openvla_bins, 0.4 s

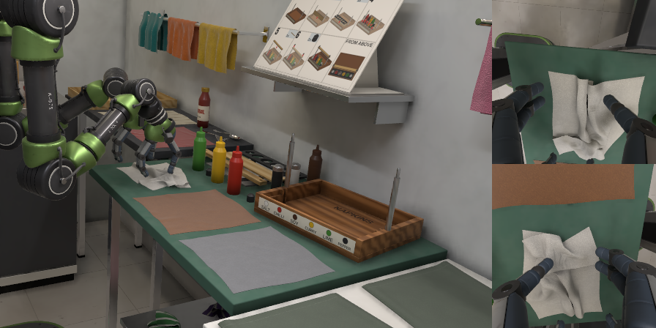R -254 16 1561, -11 95 28, -85 6 -53, 62, tips 0 -40 146, 12 40 147, -12 39 146. L -344 -27 1680, -11 95 28, 84 -6 54, 88, tips 0 54 146, 12 -52 147, -12 -51 147. Base. Camera 532, 10 -95 -28

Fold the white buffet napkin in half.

125 127 124 128 128 128 108 128 132 128 128 126 128 128 125 128 123 127 127 128 128 128 149 128 124 128 128 133 128 128 133 128 128 128 128
